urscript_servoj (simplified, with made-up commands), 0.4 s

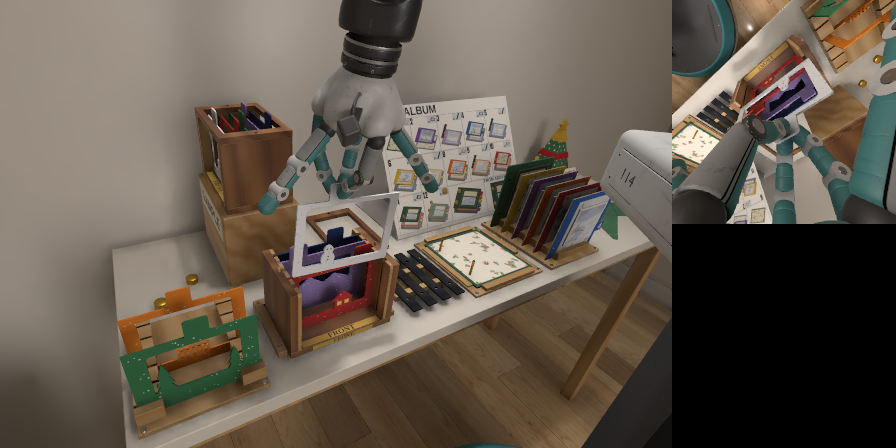R joints 6 11 131 -7 30 53, 480 -57 268, 13 -7 -99, 59 -80 14, 3, tips 0 -3 145, 113 -37 129, 7 10 147, -7 11 147, -113 -37 129. Torso joints 785. Camera 422 385 486, 12 -85 -52, -98 -17 5
servoj([0.1018, 0.1964, 2.2783, -0.1145, 0.5280, 0.9261])
rq_move(250)
set_thumb([0.000, -0.003, 0.145])
set_index([0.113, -0.037, 0.129])
set_middle([0.007, 0.010, 0.147])
set_ring([-0.007, 0.011, 0.147])
set_little([-0.113, -0.037, 0.129])
set_torso([0.785])

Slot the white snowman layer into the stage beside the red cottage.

servoj([0.0981, 0.2373, 2.2792, -0.1447, 0.4992, 0.9560])
rq_move(255)
set_thumb([0.000, 0.005, 0.139])
set_middle([0.003, 0.004, 0.143])
set_ring([-0.005, 0.007, 0.145])
